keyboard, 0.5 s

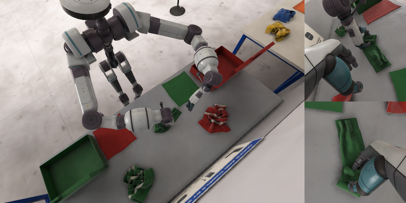R -9 1120 330, -57 82 -3, 82 57 5, 34, tips 21 31 153, 30 85 154, 6 85 155. L 229 997 438, 1 100 0, 67 -1 74, 45, tips 21 -25 153, 30 -91 154, 6 -91 154. Base. Camera 1988, -6 90 42, 100 7 0

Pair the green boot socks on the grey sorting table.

R> d7 r23 x1 index 0 -1 1 L> x1
